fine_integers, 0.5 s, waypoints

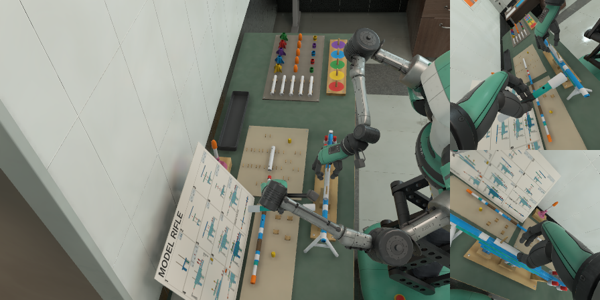R 421 28 988, 2 2 -100, 100 -10 1, 22, tips 15 29 125, 24 66 126, 6 66 126, -9 40 59, -20 35 59. L 573 216 1076, 0 1 -100, -1 100 1, 11, tips 15 -31 124, 23 -58 125, 6 -57 126, -9 -40 61, -20 -38 57. Base. Camera 540 981 2188, 15 -66 -74, -99 -9 -12
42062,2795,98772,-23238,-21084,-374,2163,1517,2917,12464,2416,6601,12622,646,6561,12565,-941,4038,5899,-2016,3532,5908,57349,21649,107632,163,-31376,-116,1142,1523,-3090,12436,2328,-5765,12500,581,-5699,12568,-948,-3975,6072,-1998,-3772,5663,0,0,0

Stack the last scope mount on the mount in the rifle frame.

44987,-986,101815,-23155,-21041,-53,3649,1519,2108,12461,2416,7301,12522,645,7230,12566,-941,4038,6399,-2062,3729,5913,57334,21638,107651,163,-31380,-121,0,1608,-4192,12149,2269,-5365,12405,564,-5117,12280,-963,-3991,6014,-1978,-3841,5643,-9,19,-5
